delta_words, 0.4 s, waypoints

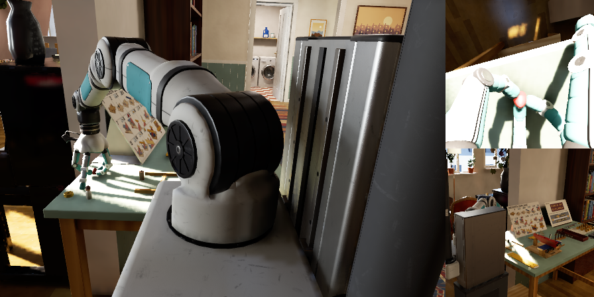R -420 451 952, 0 100 0, 93 0 35, 14, tips 0 -14 132, 104 -34 137, 9 13 132, -9 12 132, -104 -34 136. Base. Camera 455, 1 34 94, 100 -4 0

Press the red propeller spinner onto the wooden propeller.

R up 28 tipaway 0 close 14t500503498i496501503m498498498r502498498l506502504 B501500500
